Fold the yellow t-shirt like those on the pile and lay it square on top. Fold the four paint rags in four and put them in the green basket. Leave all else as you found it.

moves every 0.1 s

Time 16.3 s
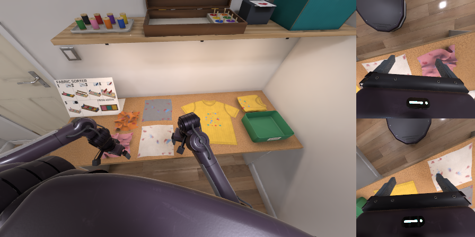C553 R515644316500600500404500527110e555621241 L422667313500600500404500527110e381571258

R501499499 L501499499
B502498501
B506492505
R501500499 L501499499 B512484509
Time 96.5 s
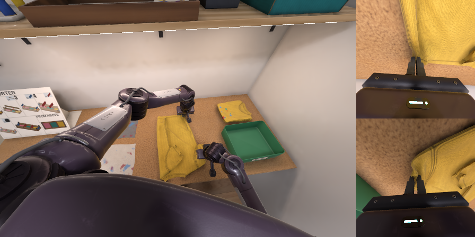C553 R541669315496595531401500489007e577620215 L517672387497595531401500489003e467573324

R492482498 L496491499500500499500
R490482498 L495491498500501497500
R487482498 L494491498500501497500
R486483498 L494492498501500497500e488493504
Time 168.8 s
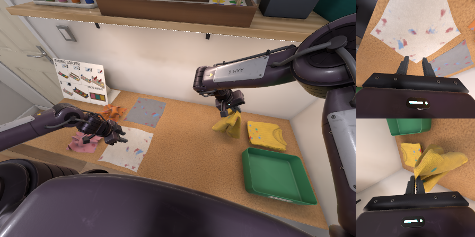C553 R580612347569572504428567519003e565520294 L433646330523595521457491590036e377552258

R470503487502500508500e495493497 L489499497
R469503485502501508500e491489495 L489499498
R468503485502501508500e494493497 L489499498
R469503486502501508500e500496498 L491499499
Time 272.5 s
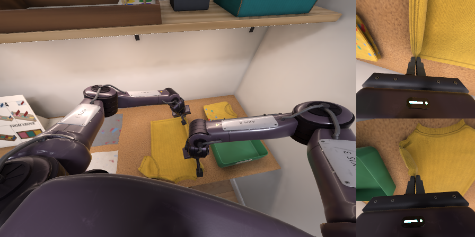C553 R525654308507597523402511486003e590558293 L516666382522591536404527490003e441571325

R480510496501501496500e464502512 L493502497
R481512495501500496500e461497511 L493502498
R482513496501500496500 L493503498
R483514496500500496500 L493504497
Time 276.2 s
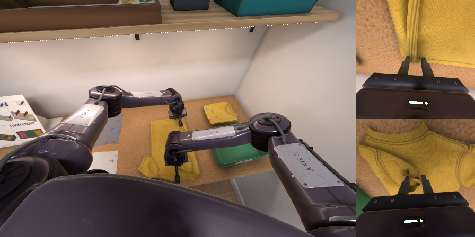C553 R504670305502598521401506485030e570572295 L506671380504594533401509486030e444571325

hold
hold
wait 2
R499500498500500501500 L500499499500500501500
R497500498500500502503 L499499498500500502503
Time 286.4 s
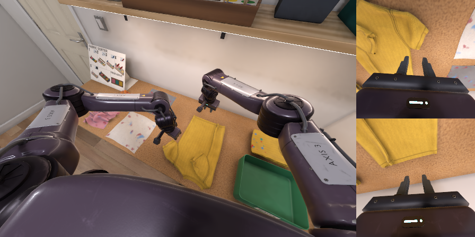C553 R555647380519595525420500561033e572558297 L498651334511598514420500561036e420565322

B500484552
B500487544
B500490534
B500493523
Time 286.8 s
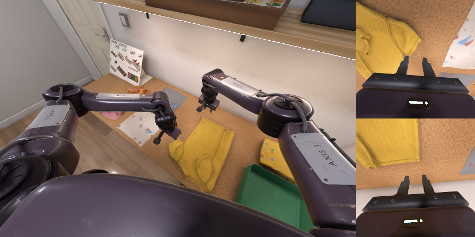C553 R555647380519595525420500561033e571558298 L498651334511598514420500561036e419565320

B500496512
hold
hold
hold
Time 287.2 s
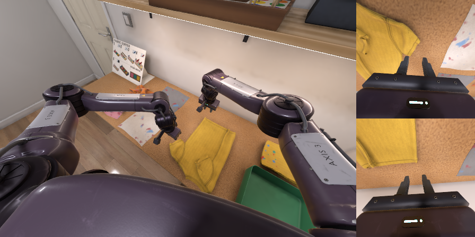C553 R555647380519595525420500560033e571558298 L498651334511598514420500561036e419565319

hold
R501501498 L500500498
R501503498 L500502498
R501507497 L500506498
R501510497 L500509498
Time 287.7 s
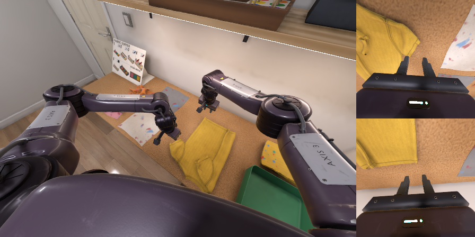C553 R555649380519595525420500560033e571559298 L498652333511598514420500561036e419566319

R501515497 L500512498
R501519498 L499515498
R501522497 L499518497
R501523497 L499520497
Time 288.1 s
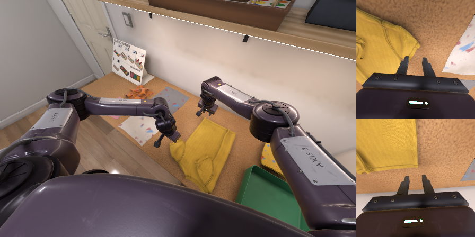C553 R555657379519595525420500561033e567564297 L497659333511598514420500561036e419569318

R501524497 L499522498
R501523498 L500521499500500500500
R500519498 L501517498
R499512499501500501500e474515492 L501512498
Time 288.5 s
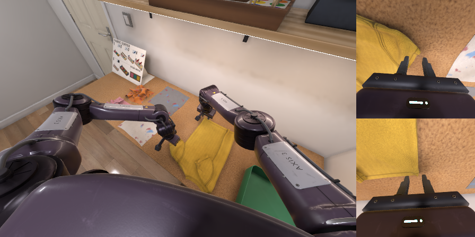C553 R555668380519595525420500560033e556572295 L497668333511598514420500561036e420573317

R500509498e487511495 L500511499
R504514492e498510496 L501511499
R503513493e507510497 L501511499
R502507496e508508497 L501508499
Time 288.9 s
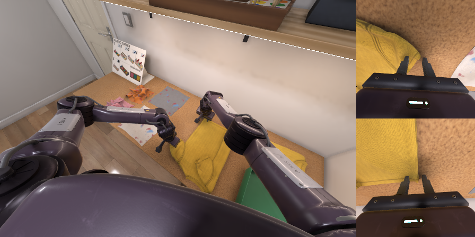C553 R555674380518595525420499561033e555576294 L497674333511598514420500561036e421575317

R502503496500500500500e504505498 L500505499
R502502496e501503499 L500503499
R502502497500500500500e500502499
hold
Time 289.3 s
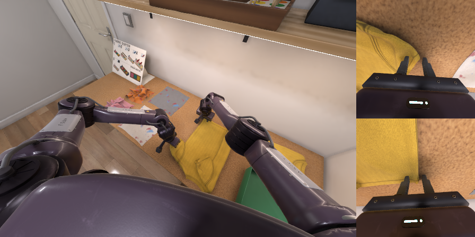C553 R555675380519595525420500561033e556577294 L497675333511598514420500561036e421576317

hold
R502502497500500500494 L500502499500500501494
hold
hold
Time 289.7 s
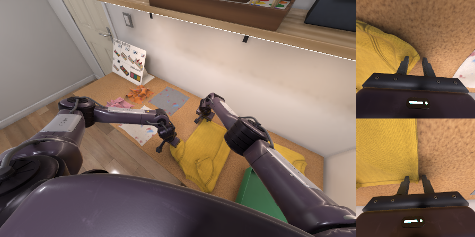C553 R555675380519595524420501561033e555577294 L497675333511598514420500561036e422576318

R502502497501500501500
R500502498501500501495 L499502499500500501494
L500502499
R500502498501500501494e508505499 L500502499500500500494
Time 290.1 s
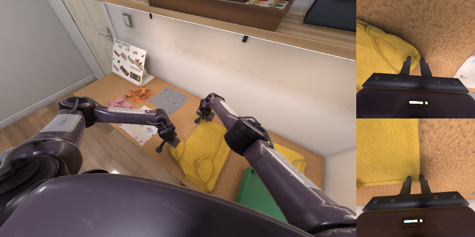C553 R556675380520595524421501561023e555577294 L497675333511598514420500561024e421576318

R501502497e514507498 L500502499
R501502496501499501494e513507497 L501502499500500501493
R502502496e511506497 L501502498
R501502496500500501497e509506497 L501502498501500501497
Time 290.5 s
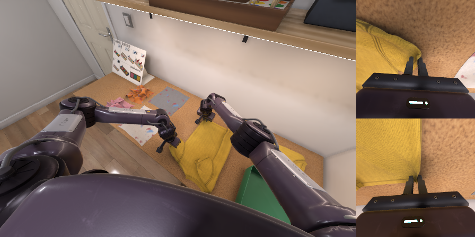C553 R556675379520595525420501560011e561580293 L498675333511599513420501561011e422576318

R502502496e507505498 L502502497
R502502496500500501495e504502499 L502502497500500500495
R503502495e505503498 L503502497
R502501495e504502499 L502502497
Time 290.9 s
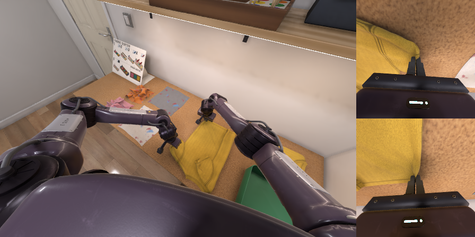C553 R557674379519595524421501561003e565581292 L499675332511598514421500561002e423577318

R503501495e503501499 L502502496
R504502495e503501499 L503502496
R504502494e502500499 L503502496
R504501494500500500500 L503502496
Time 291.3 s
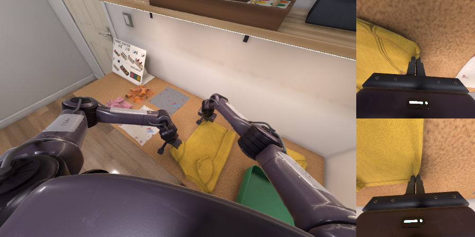C553 R558674378519595525420500561003e568582291 L500675331511598514420500561002e423577318

hold
hold
hold
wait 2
L502500497
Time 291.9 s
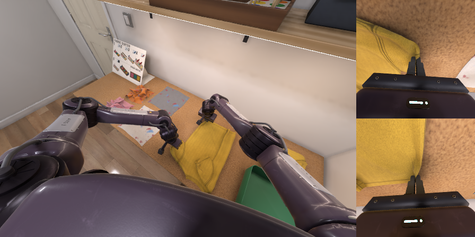C553 R558675378519595525421500561003e568582291 L500675331511598514420500561002e424577318

R503500497 L503498497
R503498496 L504494497
R503497496 L504489496
R502495496 L505484495e505493505
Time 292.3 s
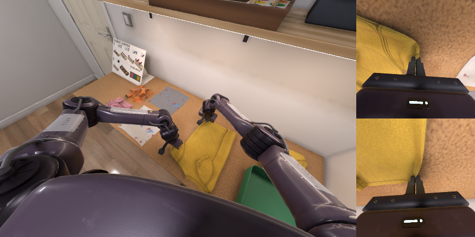C553 R559674377519595525421500561003e569582290 L501672330511598514421500561002e423576318

R502492496 L507481494
R503491496 L509480492
R503492496 L511480491
R504493496501500502500 L512481490501500501500
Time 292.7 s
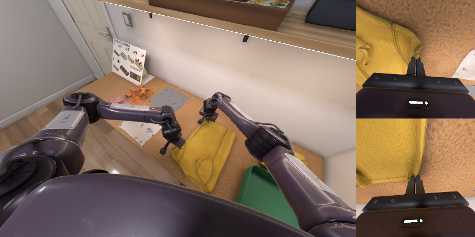C553 R560671376519595525421500561003e573582290 L504664327511598514421500561002e426574320

R504493495502499503500 L514482489
R506493494502499503500 L517482487501500502500
R506494494502500503500 L518483486e526491511
R506495495502500503500 L519486485e528486511
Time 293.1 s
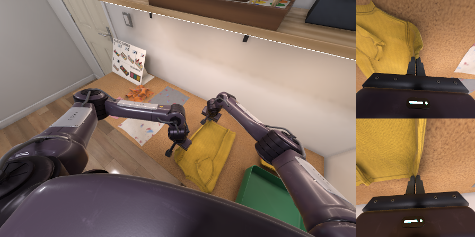C553 R562668375515595528420495560003e581584287 L511656322509598515421498561002e434571324

R506496495502499503500 L518490485501500501500e530485510
R506496494503499503500 L518494484501499502500e534486509
R506496493503499503500 L519496484502499503500e537488507
R507497493503499504500 L520497484502500503500e539489504
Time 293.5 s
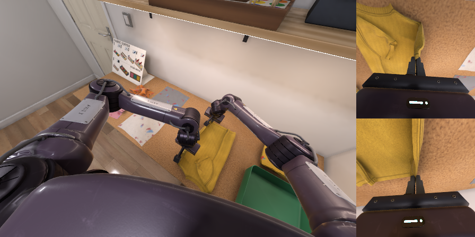C553 R564667373510594531420489559003e589586282 L519653315506598517420495560002e449565327

R507498493502499504500 L520498483502500503500e540487502
R507498494502500503500 L520499483502500503500e541487499
R507498494503500503500 L519499484502500502500e539487496
R507500493502499503500 L518503484502499502500e537490494
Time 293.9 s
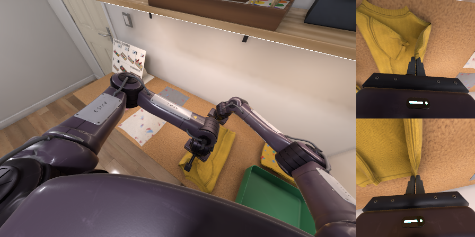C553 R567667370505594535420483558003e596587278 L528653308502598520420489560002e467560327

R506501493502499502500 L518508484502500502500e536495491
R506501494502500502500 L517511485502500502500e532502489
R506502494502500502500 L516513487501500502500e525513488
R505503495502499502500 L515514487501500502500e520518488
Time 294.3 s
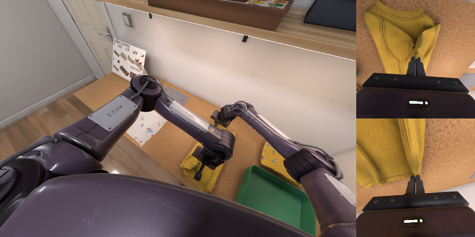C553 R570668368502593538421478557003e600588273 L536658302498597523421485559002e481561322

R504504495 L514515488502500501500
R504503495501500501500 L511515490502500501500
R503504495501500502500 L509514491501500501500
R503504496 L507512493
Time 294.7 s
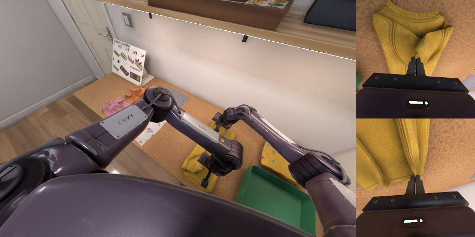C553 R572670366499592539421475556003e603589270 L542664297496597524421482559002e489567317

R502503498501500501500 L505510495501500501500
R500501499 L502507496
R500500498 L501504498
hold
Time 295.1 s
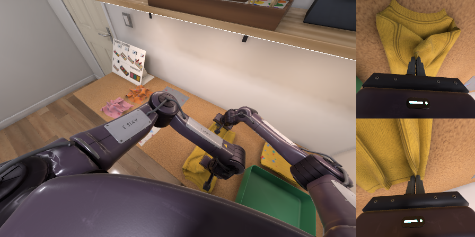C553 R573671366498592540421474556003e603589269 L543668296495597525421481559002e492569314

hold
hold
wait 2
R497499500 L498500499
R497499501 L497500499
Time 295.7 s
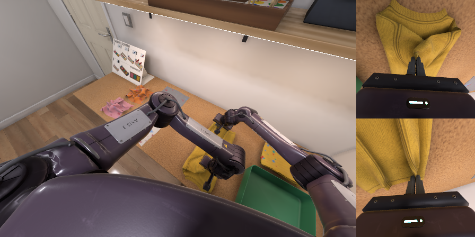C553 R573671366498592540421474556003e603589269 L543668296495597525421481559002e492569314

Re498497505
hold
hold
hold
L500499499
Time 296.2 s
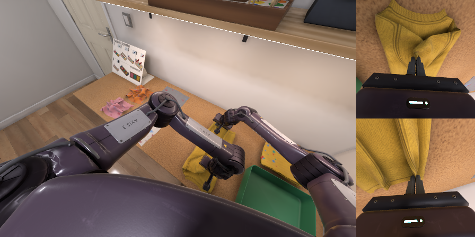C553 R573671366498592540421474556003e603589270 L543668296495597525421481559002e491569314

L501499498
L503500496
L504500494
L505500493
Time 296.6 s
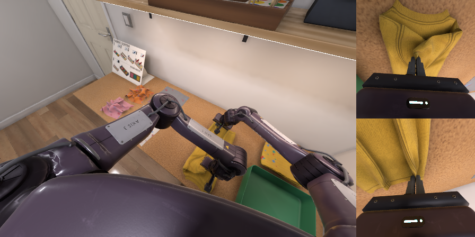C553 R573671366498592540421474556003e603589270 L545668295495597525421481559002e493570313

L507500493
L506501493
L505501494
L503500496
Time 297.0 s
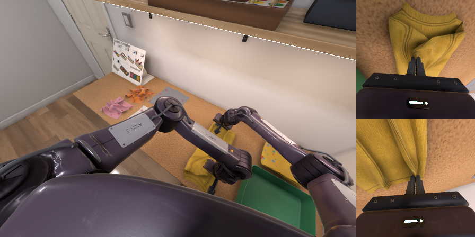C553 R573671366498592540421474556003e603589270 L548669292495597525421481559002e496571310

L501499498
hold
hold
R499499499500500499510 L499500499500500500510
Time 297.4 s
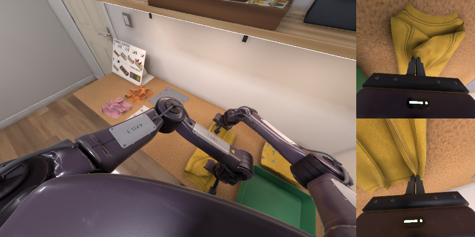C553 R573671366498592540421474556003e603589270 L548669292495597525421481559002e496571310

R499499499499500498512 L499500498500500499513
R500500498498500497500 L500500498499500499500
R500500498497501496525 L500500498499500498526
R501500497497501496500 L502500497498500497500
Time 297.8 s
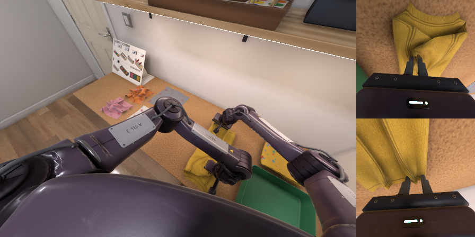C553 R573671366503593537420480557028e601588272 L549669291498597524421484559018e496571310

R502499497496501495500 L503500497496500496519
R503500496496501495500 L503500496496500495500
R503500496497501495504 L503500496497500495500
R503500496497501496500 L503500496498501496500e492505503
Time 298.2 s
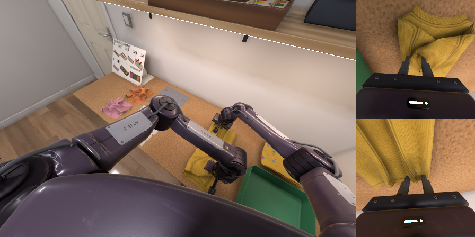C553 R575672364510594531420489559032e599588274 L551670289504598519420492560030e492572313

R501499497498501497500 L502500497
R501499498498500498500 L501500498499500498500
R500500498499500499500 L500499499499500499503
R499499499500500499500 L499499499499500500503
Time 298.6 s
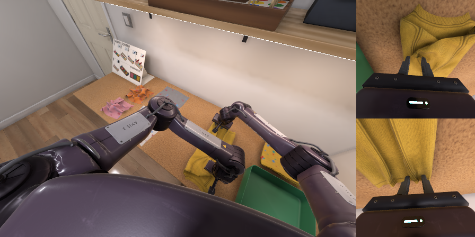C553 R576672364513595529420493560032e598587276 L552670289506598517420494560030e490573313

L499499499500500500503
L499500499500500499503
L499500499500500499503
L499499500500500500500
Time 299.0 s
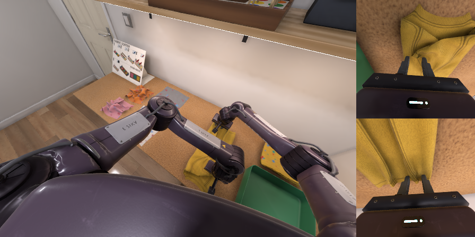C553 R576672364513595529420493559032e598587276 L552670289507598517420495560033e490573314

hold
hold
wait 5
R500499499499500499500 L499500499
R501499498499501498500 L500500498499500499500
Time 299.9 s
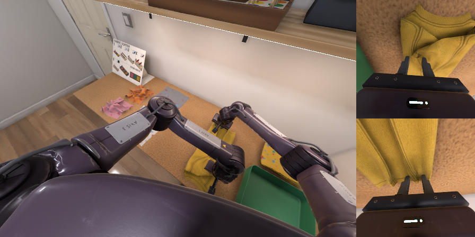C553 R576672364514595528420494559032e597587276 L552670289506598517420495560033e490573314

R503499496498501497500 L502499496498500497500
R505500494496501495503 L503499495498500496500e492507502
R507500493495501493500 L505500494497501496500e490511502
R509500492495501492500 L507501493496501495500e491510501
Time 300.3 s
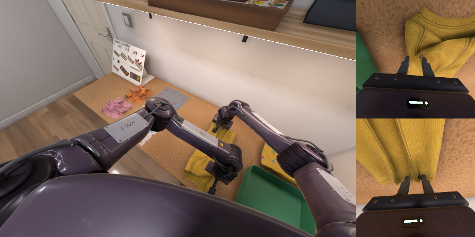C553 R578672362521595523421502561032e595587278 L554670287511599513421501561033e487575314

R512500489496501495500 L509500492497500496500e496507499
R514499488 L511499490499500498500
R515499487 L511499490500500499500
R513499488500500500497 L510499491500500499500
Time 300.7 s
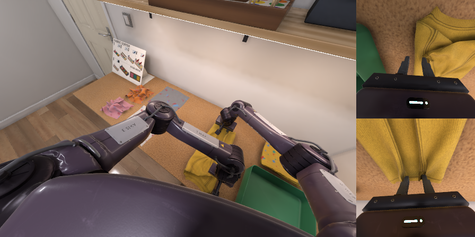C553 R585672357525595520421508561035e598587276 L559670283515598510421506561033e488578313

R507498492501500500496 L505498495
R502495496501500501509 L501495499500500501500
R500491498502500502500 L499490501501500502500
R500487498502500503500 L499486501502500502500
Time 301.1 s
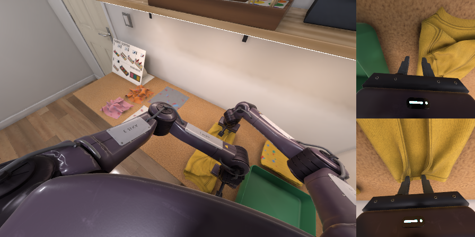C553 R587670355524595521421506561031e602586273 L560668283514598511421504561033e491577311

R500485497502499503500 L500483501502500502500
R499484497502499502500e508493498 L500482501
R498485498501500502500 L499484501501500501500
R498487499501500501500 L498488502501500501500
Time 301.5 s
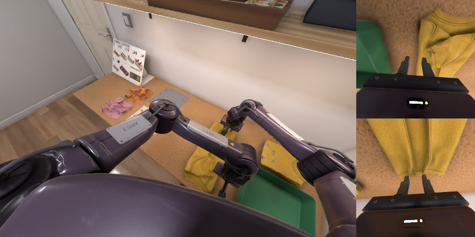C553 R587664354520595524421501561034e606584271 L560661284511599513421501561033e492574312

R498492498 L499491501501500501500
R499495498500500501500 L499494500
hold
hold
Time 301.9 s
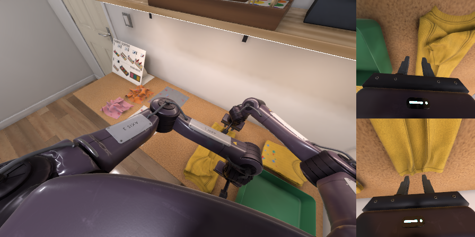C553 R587662354518595525421500561034e607584270 L560658284511599514421500561033e493573312

hold
R498498500500499499500 L497499502
R498498500500497499500 L496498504500501500500
R497498500500495499500 L493498508500503500500
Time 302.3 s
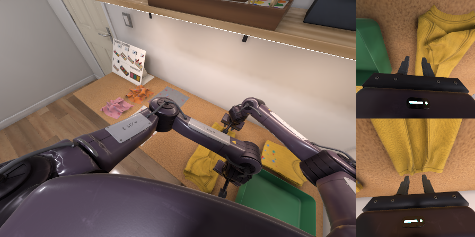C553 R587662354519595525420500560034e607584271 L560658285510599514421500561033e492573313

R496497500499494499500 L489498512500504500503
R494496500499491499500 L485497517500505499500e482492514
R492496501498489499500 L483496521500507499500
R492496502498487498500 L481496524501509500500
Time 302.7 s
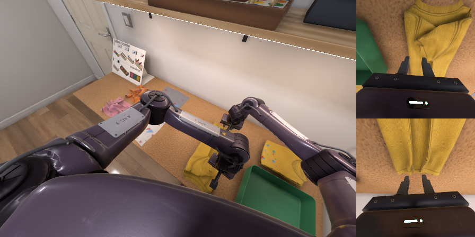C553 R585661355516595525412502548034e607583271 L554657292512598513427500568033e484570318

R491495502498485498503 L480496526501509500500
R492495501498485498500 L480497526500509499500
R491495501498486498500 L481497526500509499500
R491496501498486498500 L481497526500509500500
